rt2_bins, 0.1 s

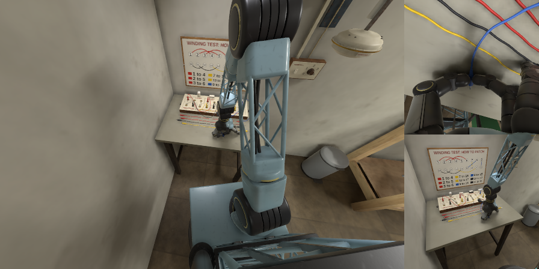R 558 -19 1, 2 -8 -100, 20 -98 9, 3, tips 0 -15 154, 30 110 168, 0 11 157, -30 111 168. Base. Camera 12 195 787, 58 -7 -81, -12 -99 0

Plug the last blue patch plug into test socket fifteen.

0 128 128 135 128 128 128 255 128 128 128 128 124 130 128 127 128 128 126 129 128 128 128
